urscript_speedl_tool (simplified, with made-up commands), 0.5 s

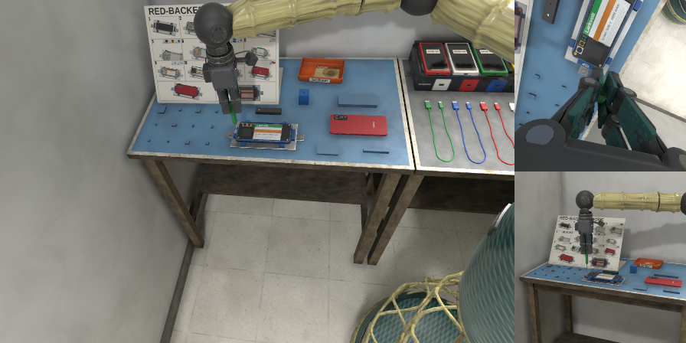R -127 613 671, 1 100 0, 1 0 -100, 6. Base. Camera 1585, -8 81 59, 100 9 0

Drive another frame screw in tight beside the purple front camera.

speedl(in_tool([0.002, 0.001, 0.017, 0.00, 0.00, 0.00]), a=5)
rq_move(255)
set_base([0.000, 0.000, 0.000])
